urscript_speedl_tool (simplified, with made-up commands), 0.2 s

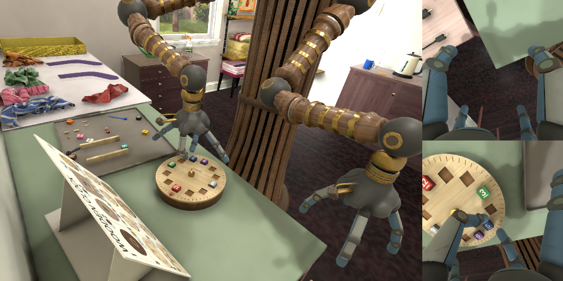R -28 527 725, 0 100 0, 35 0 94, 33, tips 0 -27 178, 145 0 158, 0 26 178, -145 0 159. L 412 497 406, 0 100 0, -87 0 50, 195, tips 0 110 179, 110 0 179, 0 -110 179, -110 0 179. Base. Camera 603, 6 54 84, 99 -10 0

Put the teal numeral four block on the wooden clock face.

right: speedl(in_tool([0.218, -0.016, -0.018, 0.01, 0.01, 0.26]), a=5)
right: rq_move(212)
right: set_thumb([0.000, 0.000, 0.000])
right: set_index([0.005, 0.000, -0.004])
right: set_middle([0.000, 0.000, 0.000])
right: set_ring([-0.005, 0.000, -0.005])
left: speedl(in_tool([0.000, 0.000, 0.000, 0.00, 0.00, 0.00]), a=5)
left: rq_move(0)
left: set_thumb([0.000, 0.000, 0.000])
left: set_index([0.000, 0.000, 0.000])
left: set_middle([0.000, 0.000, 0.000])
left: set_ring([0.000, 0.000, 0.000])
set_base([0.000, 0.000, 0.00])
